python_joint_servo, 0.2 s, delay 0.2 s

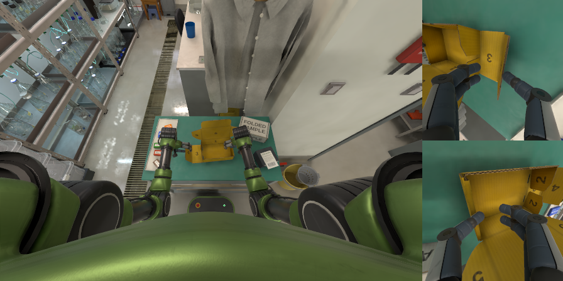R joints -10 1 92 -15 -86 -85, 487 -118 99, 8 43 -90, -15 90 42, 26, tips 0 -23 146, 12 20 146, -12 20 146. L joints 0 0 91 -8 -92 -84, 465 168 89, 6 -52 -85, -9 85 -53, 38, tips 0 26 145, 12 -29 147, -12 -29 147. Torso joints 841. Base. Head 0 63. Camera 92 3 967, 45 0 -89, 0 -100 0
right.servo_j([-0.175, 0.010, 1.612, -0.270, -1.504, -1.481])
right.gripper.move(0.026)
right.move_thumb(0.000, -0.023, 0.146)
right.move_index(0.012, 0.020, 0.146)
right.move_middle(-0.012, 0.020, 0.146)
left.servo_j([0.007, -0.002, 1.590, -0.145, -1.602, -1.473])
left.gripper.move(0.038)
left.move_thumb(0.000, 0.026, 0.145)
left.move_index(0.012, -0.029, 0.147)
left.move_middle(-0.012, -0.029, 0.147)
torso.move(0.841)
base.move(0.000, 0.000, 0.000)
head.move(0.001, 1.101)

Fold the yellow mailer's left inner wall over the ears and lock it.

right.servo_j([-0.167, 0.010, 1.583, -0.256, -1.480, -1.483])
right.gripper.move(0.043)
right.move_thumb(0.000, -0.040, 0.149)
right.move_index(0.012, 0.021, 0.146)
left.servo_j([0.140, 0.002, 1.535, -0.076, -1.535, -1.602])
torso.move(0.840)
head.move(0.002, 1.101)
